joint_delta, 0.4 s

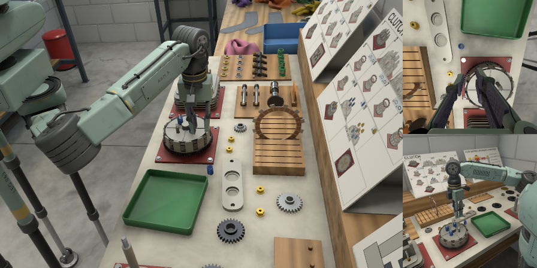R joints 53 109 -71 108 114 -101 -30, 656 41 125, 0 0 -100, -100 -1 0, 25. Torso joints 594. Base. Camera 831 -716 691, -18 77 -61, 98 16 -9

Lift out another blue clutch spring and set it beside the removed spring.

R424534506525540522607500
